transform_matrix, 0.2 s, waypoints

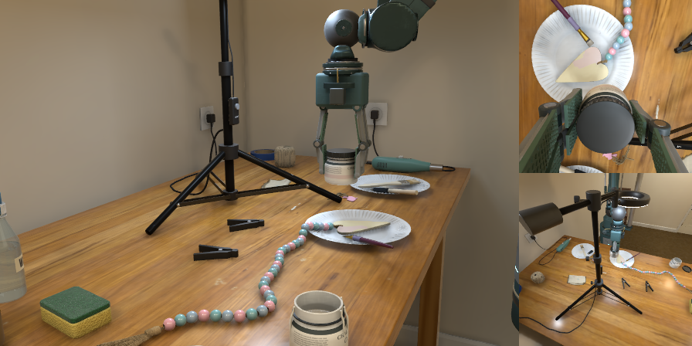R 525 186 134, -1 2 -100, 99 10 0, 72. Camera 168 1242 376, 46 -86 -23, -88 -47 -2
matrix: -0.104 0.995 -0.006 0.525 0.994 0.104 0.022 0.186 0.023 -0.004 -1.000 0.134; gripper: 0.072

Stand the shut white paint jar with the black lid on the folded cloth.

matrix: -0.111 0.994 -0.004 0.543 0.994 0.111 -0.005 0.136 -0.004 -0.005 -1.000 0.136; gripper: 0.060
